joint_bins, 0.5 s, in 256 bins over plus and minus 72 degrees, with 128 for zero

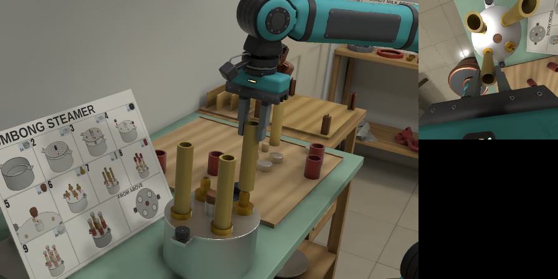R joints -55 1 84 0 94 146, 410 492 1100, 1 0 -100, 100 -2 1, 30. Camera -23 1442 1514, 45 -81 -39, -86 -51 7

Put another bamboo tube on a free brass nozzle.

128 128 133 128 123 128 1
